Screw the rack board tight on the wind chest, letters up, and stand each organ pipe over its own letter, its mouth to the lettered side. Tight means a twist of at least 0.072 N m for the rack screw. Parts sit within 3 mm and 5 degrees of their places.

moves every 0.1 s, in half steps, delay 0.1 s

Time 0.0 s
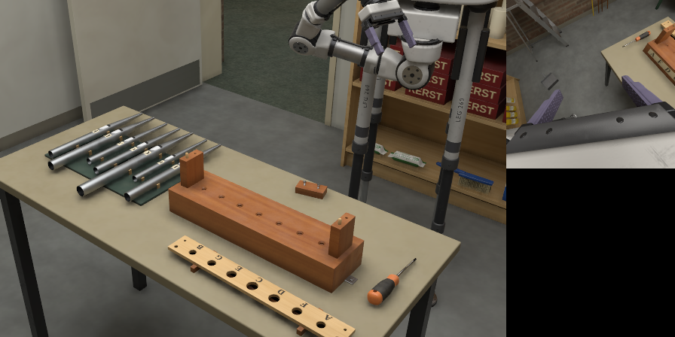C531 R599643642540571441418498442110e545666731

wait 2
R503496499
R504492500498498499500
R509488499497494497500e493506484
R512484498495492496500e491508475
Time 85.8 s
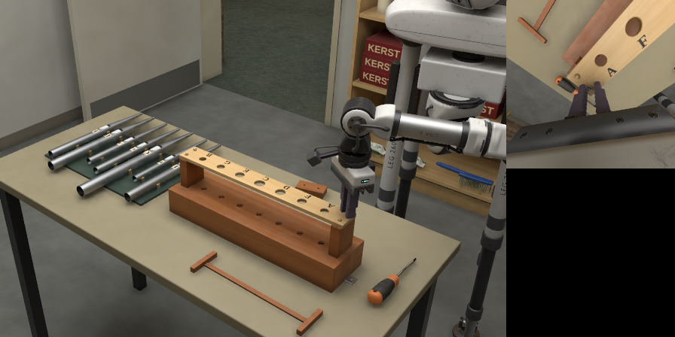C531 R556696525501600500448500586015e644646513

R500500500500380500500e500500500
R500500500500380500500e499498502
R500500500500380500500e498504499
R500500500500380500500e500500500
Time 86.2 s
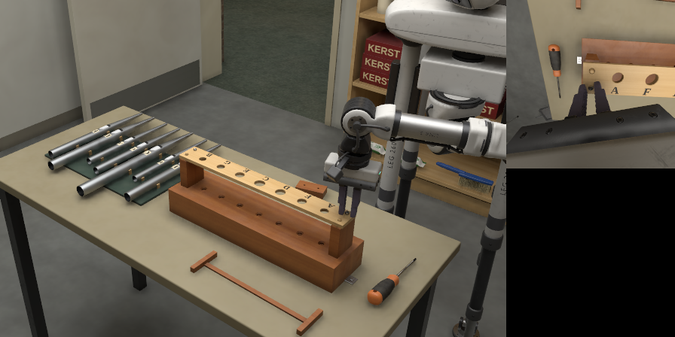C531 R556696525501600500401501515015e644646513

R500500500500382500500e499504497
R500500500500380500500e500488504
R500500500500380500485
R500500500500410500500
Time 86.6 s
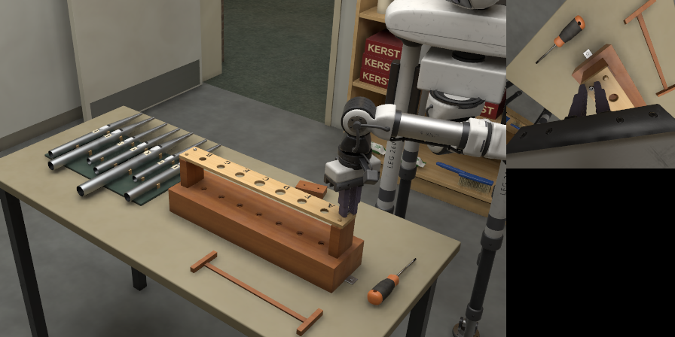C531 R556696525501600500425500434015e645643515

R499500502500458500500
hold
hold
hold
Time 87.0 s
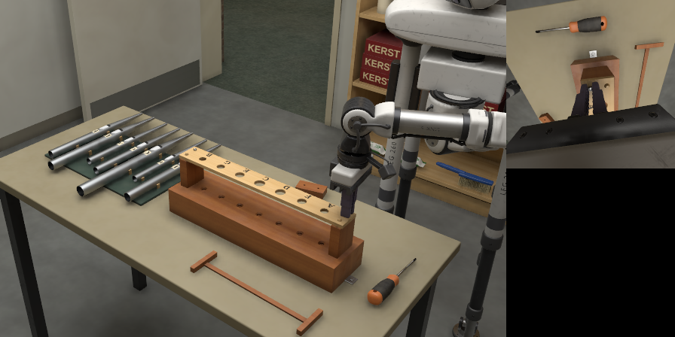C531 R556696525500600499447500415008e645640516

hold
R501500503503530499500
R501500503501578498500e495540481
R501500503500610500500
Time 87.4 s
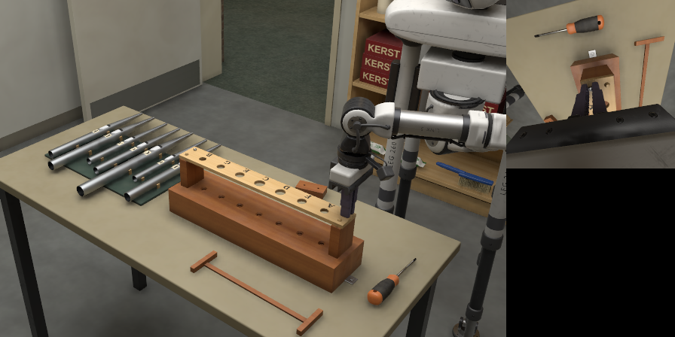C531 R556696525501600500428500430008e644644514

R502500501500622500500
R502500501500622500500
R502500501500622500500
R502500501500622500500e495526491
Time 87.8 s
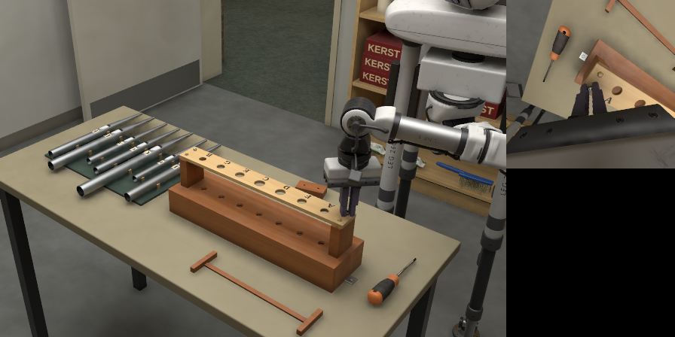C531 R556696525500600500400501509008e643654510

R502500501500624500500e496518494
R502500501500624500500e500500500
R502500501500622500500
R502500501500622500500e502498501
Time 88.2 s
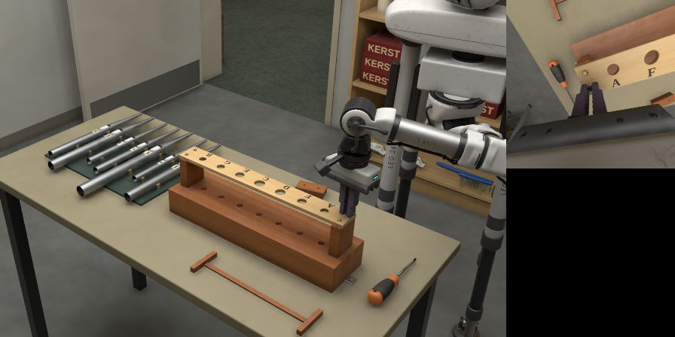C531 R556696525501600500443501582008e642656510

R502500501500622500500e498504499
R502500501500622500500e501494503
R502500501500622500500e501506498
R502500501500622500500e504496502
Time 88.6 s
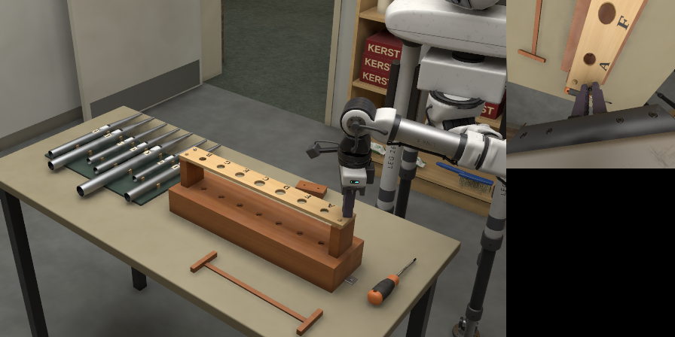C531 R556696525500600500527500596008e642655510

R502502501500622500500e501506498
R502502501500622500500e501494503
R502502501500622500500
R502502501500620500500e502500501
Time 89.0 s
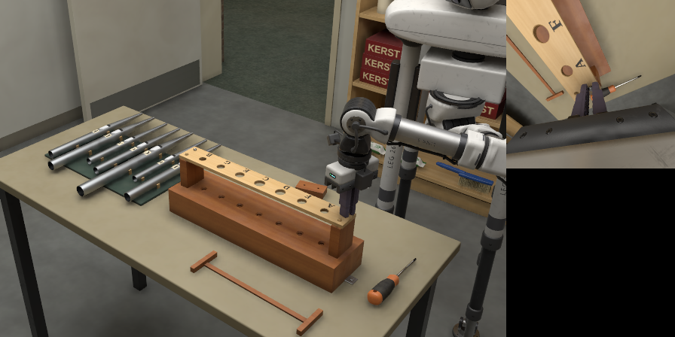C531 R556696525501600500591500541008e642656510

R502502501500622500500e503504499
R502502501500622500500e504496502
R502502501500622500500e501506498
R502502501500620500500e499496502
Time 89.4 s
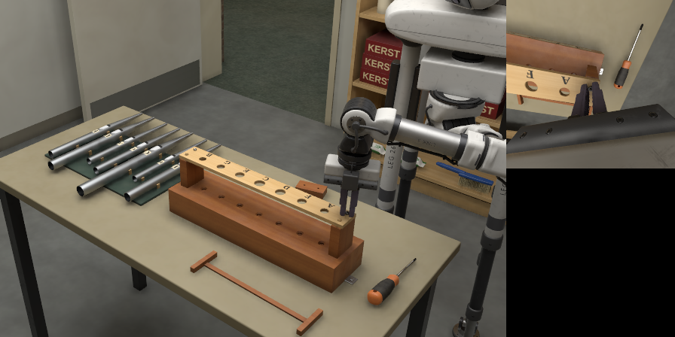C531 R556696525500600500590500457008e642655510

R502502501500620500500e499508497
R502502501500622500500e503504499
R502502501500622500500e499508497
R502502501500590500500
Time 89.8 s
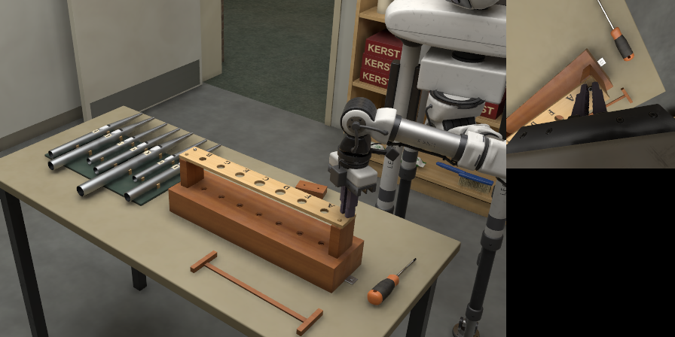C531 R556696525500600500525500403008e642656510

R502502501500544500500
hold
hold
R500500500
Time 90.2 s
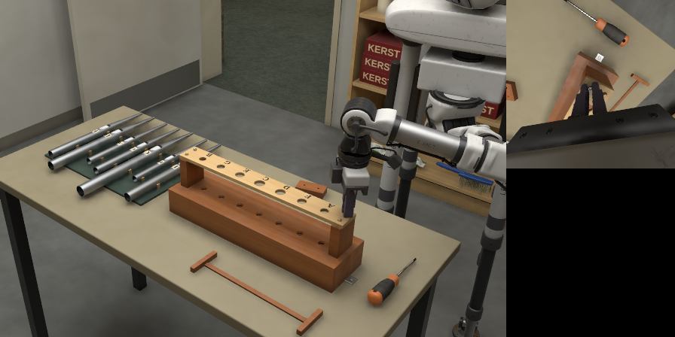C531 R556696525500600500506500400008e642657509

hold
hold
hold
hold
R500500500500500500510
R500500500500500500507
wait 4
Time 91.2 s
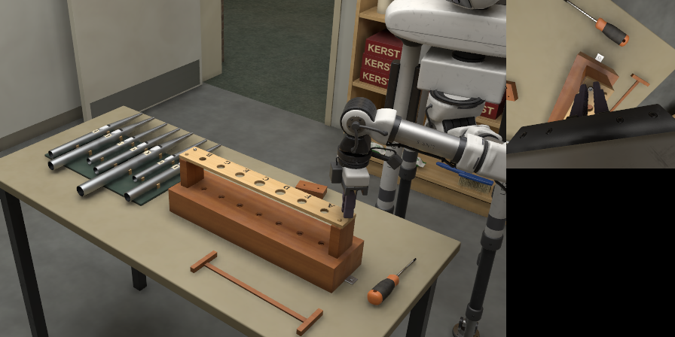C531 R556696525500600500506500400015e642658509

R500500500500478500500
R502502501500434500500
R501502503500396500500
R501502503501382498500
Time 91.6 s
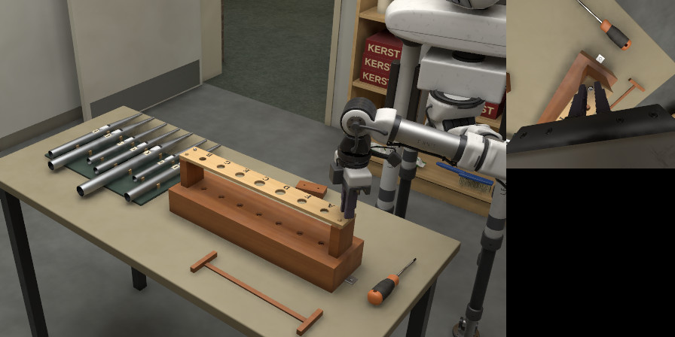C531 R556696525500600500536500407015e643653511

R501502503500380500500e511448522
R500502500500380500500e511474511
R501502498500380500500e506484507
R499502497502380501500e500500500
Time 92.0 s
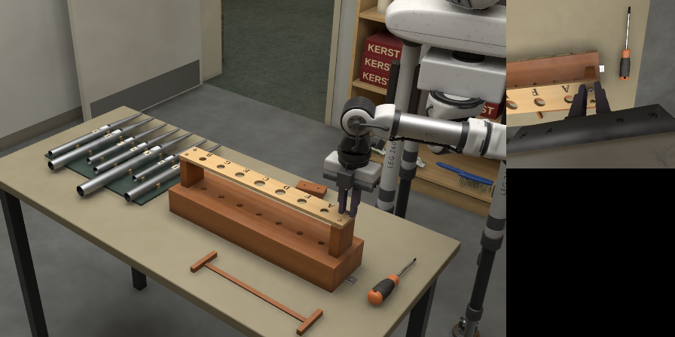C531 R556696525501600500595499468015e644646513

R500502500500380500500e502498501
R500502500500380500500e501506498
R500502500500380500500e501504498
R500502500500380500500e500502500
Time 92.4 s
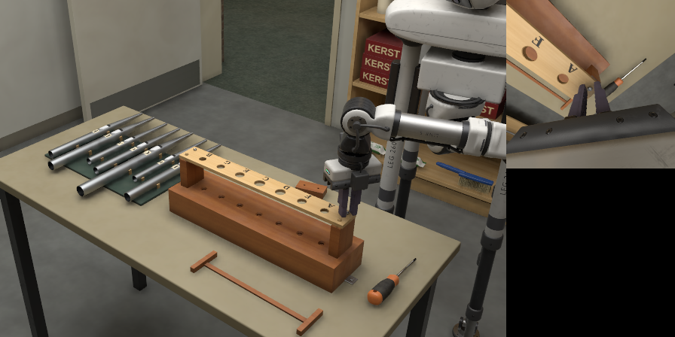C531 R556696525501600500586499552015e644647513

R500502500500380500500e499506497
R500502500500380500500e502498501
R500502500500380500500e500500500
R500502500500380500500e501494503
